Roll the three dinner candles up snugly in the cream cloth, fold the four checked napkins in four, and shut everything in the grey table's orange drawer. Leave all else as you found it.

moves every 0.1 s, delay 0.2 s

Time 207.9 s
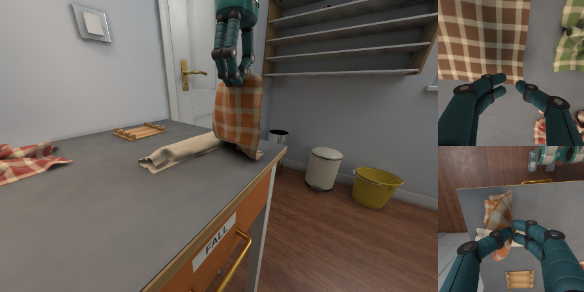C522 R509497331500600500438500422000t500494642i512509645m488509645e584438334 L391517253500600500422500562014t500516645i512485646m488485647e388458178 E448522

R491519490
R494518493
R497518495
R498518496
R498518498
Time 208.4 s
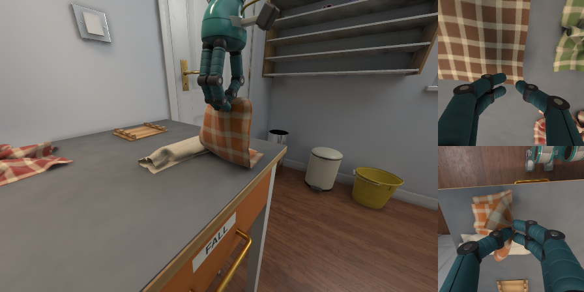C522 R504507325500600500438500422000t500494642i512509645m488509645e578441339 L391517253500600500422500562014t500516645i512485646m488485647e388458178 E448522

R499517499
R499514499
R500510499
R500505499
R500502500
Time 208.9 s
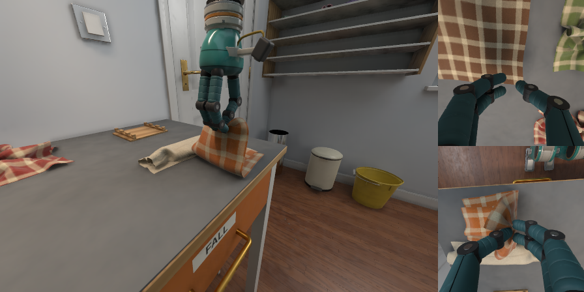C522 R503517323500600500438500422000t500494642i512509645m488509645e575443341 L391517253500600500422500562014t500516645i512485646m488485647e388458178 E448522

hold
hold
R503500505
R507500510500499500500
R509500513500498500500
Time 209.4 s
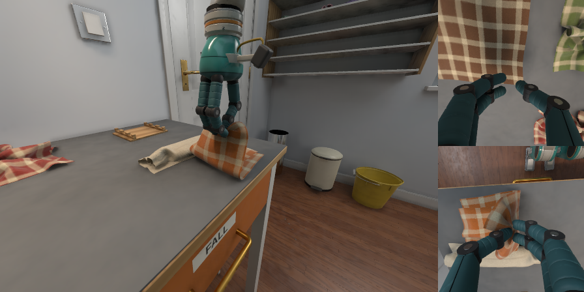C522 R503518323500600500438500421000t500494642i512509645m488509645e575444342 L391517253500600500422500562014t500516645i512485646m488485647e388458178 E448522

R510499515501498500500
R510499516501498500500
R511500516500498500500
R511501518500498500500
R511502519500498500500
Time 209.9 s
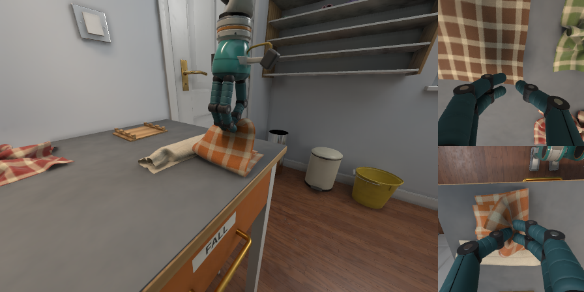C522 R508518331500600500441500419000t500494642i512509645m488509645e581441338 L391517253500600500422500562014t500516645i512485646m488485647e388458178 E448522

R512504520500498500500
R512506520500498500500
R509507517
R506508511501499499500
R503509505
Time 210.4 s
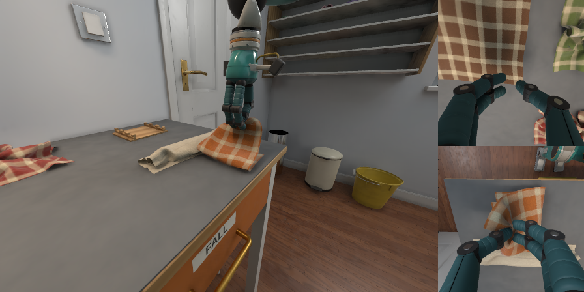C522 R515520342500600500444499417000t500494642i512509645m488509645e586438333 L391517253500600500422500562014t500516645i512485646m488485647e388458178 E448522

R500510501500500500500
R499510500i500485494m500486494
R499509499
R499505499
Rt500516491
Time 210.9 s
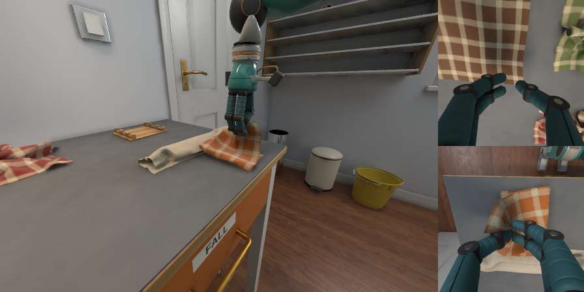C522 R515526344500600500444500417000t500495642i512508645m488507644e585439334 L391517253500600500422500562014t500516645i512485646m488485647e388458178 E448522

R500500500m500486493
Ri500485493
R500501500
R498505498499500501500
R497510495498500502500t500517491
R496512493497500502500
R495513493
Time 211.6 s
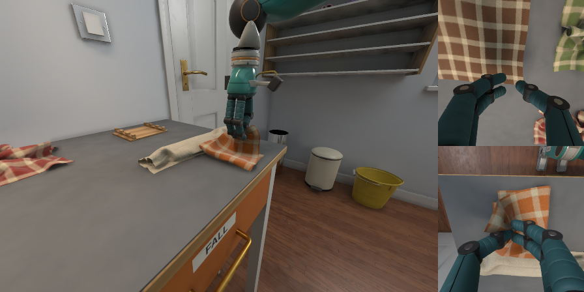C522 R515528343499600499444499417000t500495642i512507645m488507644e584440335 L391517253500600500422500562014t500516645i512485646m488485647e388458178 E448522

R495511493m500485493
R495509493
R496508494t500517490
R496507495
R497505496
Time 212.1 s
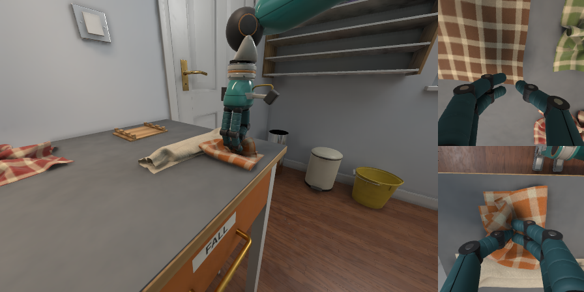C522 R512533339498600497444496417000t500495642i512508645m488507645e582442337 L391517253500600500422500562014t500516645i512485646m488485647e388458178 E448522

R498504497
R499503498
hold
hold
hold
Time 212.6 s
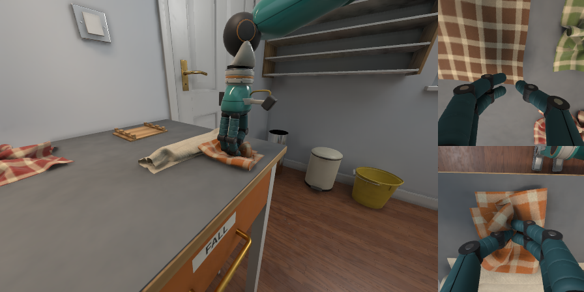C522 R511536337498600497444496417000t500495642i512507645m488507645e580444339 L391517253500600500422500562014t500516645i512485646m488485647e388458178 E448522

R500501501t500514492i500487494m500487494
R501501502t500504498i500496498m500496498
R502501503t500490502i500507501m500507501
R502500503t500489503i500507501m500508502
R502500503t500482503i500513501m500514502
Rt500488502i500508501m500507501
R502500502t500485501i500508500m500508500
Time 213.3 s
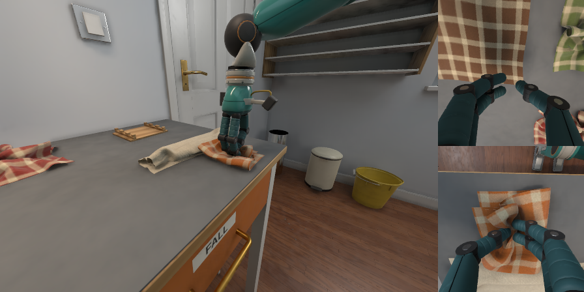C522 R512536338498600497444496417006t500489644i512512646m488511645e581444339 L391517253500600500422500562014t500516645i512485646m488485647e388458178 E448522

R502500503t500489501m500504500
R502501503t500489500i500505500m500506500
R502501503t500491499i500506500m500506500
Rt500493500
R501500502t500493500i500506500m500506500
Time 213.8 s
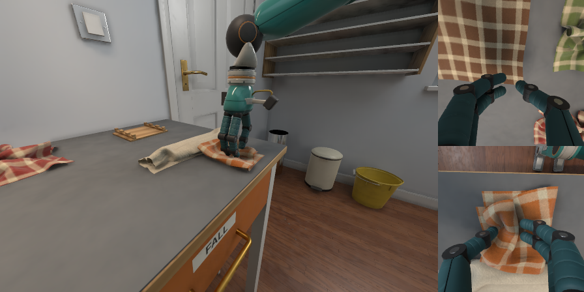C522 R513536340498600497444496417035t500470646i512523646m488523646e581443338 L391517253500600500422500562014t500516645i512485646m488485647e388458178 E448522

R501500503t500496500m500504500
R502500503t500495500i500505500m500505500
R502500502t500498500
R502500502i500505500m500505500
R501500503t500503500
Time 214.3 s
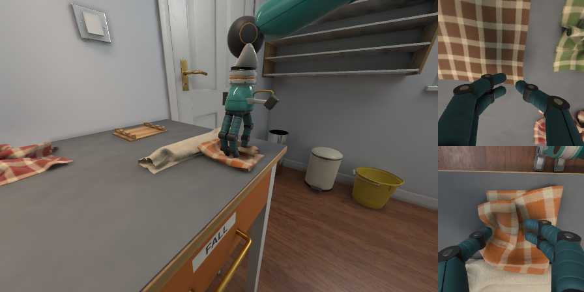C522 R514536341498600497444496417052t500461645i512530646m488530646e582443338 L391517253500600500422500562014t500516645i512485646m488485647e388458178 E448522

R501500503t500502500i500504500m500504500
Rt500502500
R501500501
hold
hold
